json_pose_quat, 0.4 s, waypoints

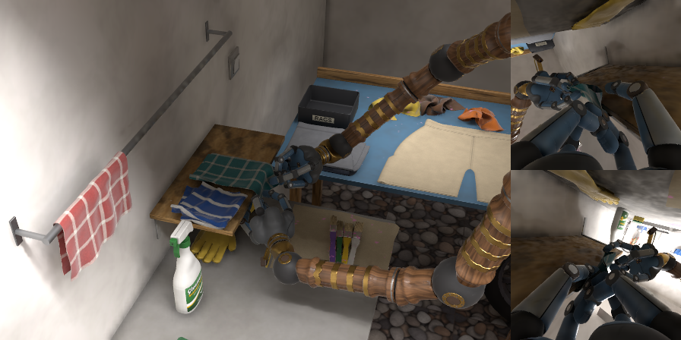R 724 -220 1077, 54 84 0, -73 47 50, 0, tips 0 -2 173, -26 0 110, 0 16 180, 17 0 141. L 725 -121 1081, 54 -84 0, 73 46 -51, 36, tips 0 37 183, -27 0 110, 0 -18 179, 14 0 140. Base. Camera 279 1205 2206, 27 -76 -59, -95 -32 -1
{"right": {"position": [0.724, -0.220, 1.077], "rotation": [0.512, -0.166, 0.688, 0.487], "gripper": 0.000, "thumb": [0.000, -0.002, 0.173], "index": [-0.026, 0.000, 0.110], "middle": [0.000, 0.016, 0.180], "ring": [0.017, 0.000, 0.141]}, "left": {"position": [0.725, -0.121, 1.081], "rotation": [0.511, 0.165, 0.686, -0.491], "gripper": 0.036, "thumb": [0.000, 0.037, 0.183], "index": [-0.027, 0.000, 0.110], "middle": [0.000, -0.018, 0.179], "ring": [0.014, 0.000, 0.140]}, "base": [0.000, 0.000, 0.000]}

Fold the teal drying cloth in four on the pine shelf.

{"right": {"position": [0.725, -0.220, 1.078], "rotation": [0.511, -0.161, 0.688, 0.489], "thumb": [0.000, 0.001, 0.171], "index": [-0.025, 0.000, 0.113], "middle": [0.000, 0.004, 0.173], "ring": [0.024, 0.000, 0.131]}, "left": {"rotation": [0.510, 0.163, 0.688, -0.489], "gripper": 0.004, "thumb": [0.000, 0.014, 0.178], "index": [-0.026, 0.000, 0.114], "middle": [0.000, -0.005, 0.174], "ring": [0.020, 0.000, 0.130]}}
